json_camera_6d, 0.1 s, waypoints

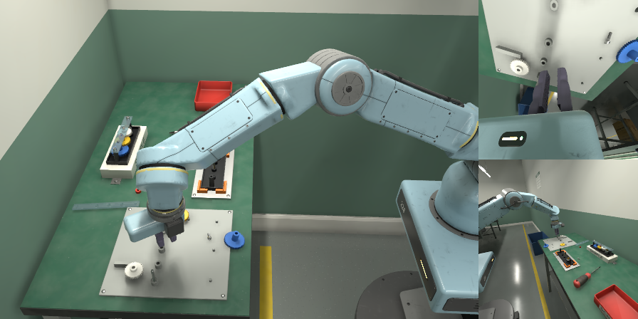R -138 153 855, -5 70 71, 87 -32 37, 14. Base. Camera 741, 0 -76 -65
{"arm": {"position": [-0.138, 0.153, 0.855], "rotation": [-0.486, -0.643, 0.592, 0.872, -0.315, 0.374], "gripper": 0.014}, "base": [0.000, 0.000, 0.000]}

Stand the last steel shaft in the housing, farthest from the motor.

{"arm": {"position": [-0.154, 0.189, 0.816], "rotation": [-0.798, -0.481, 0.363, 0.593, -0.519, 0.615], "gripper": 0.014}, "base": [0.000, 0.000, 0.000]}
